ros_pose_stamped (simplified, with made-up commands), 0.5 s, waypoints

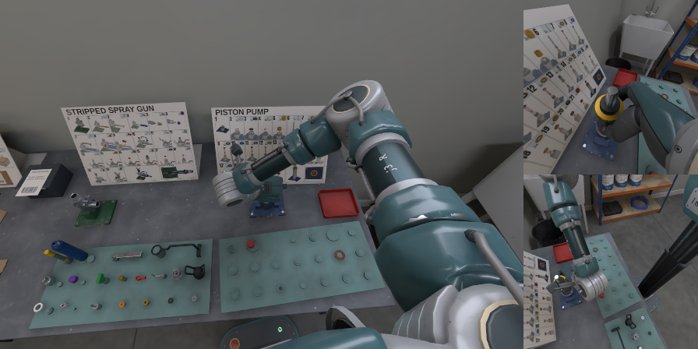R 509 -143 143, 48 -9 -87, -19 -98 0, 37, tips 15 20 124, 24 72 125, 6 72 125, -10 43 56, -22 42 51. Base. Head -15 55. Camera 123 -20 782, 55 -15 -82, -26 -97 0
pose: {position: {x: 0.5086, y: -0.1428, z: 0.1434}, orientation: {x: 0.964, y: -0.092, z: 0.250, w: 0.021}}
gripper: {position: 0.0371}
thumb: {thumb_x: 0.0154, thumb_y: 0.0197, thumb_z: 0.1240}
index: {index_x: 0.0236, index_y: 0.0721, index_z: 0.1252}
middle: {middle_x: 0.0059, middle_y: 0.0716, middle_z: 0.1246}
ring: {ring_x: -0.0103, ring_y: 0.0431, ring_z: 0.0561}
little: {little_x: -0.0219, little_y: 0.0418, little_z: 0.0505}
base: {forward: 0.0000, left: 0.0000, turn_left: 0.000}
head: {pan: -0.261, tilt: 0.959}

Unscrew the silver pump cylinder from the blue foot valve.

pose: {position: {x: 0.5105, y: -0.1423, z: 0.1441}, orientation: {x: 0.962, y: -0.091, z: 0.255, w: 0.022}}
gripper: {position: 0.0448}
thumb: {thumb_x: 0.0149, thumb_y: 0.0160, thumb_z: 0.1244}
index: {index_x: 0.0234, index_y: 0.0765, index_z: 0.1254}
middle: {middle_x: 0.0057, middle_y: 0.0746, middle_z: 0.1250}
ring: {ring_x: -0.0106, ring_y: 0.0426, ring_z: 0.0559}
little: {little_x: -0.0213, little_y: 0.0409, little_z: 0.0511}
base: {forward: -0.0001, left: 0.0001, turn_left: 0.000}
head: {pan: -0.260, tilt: 0.959}
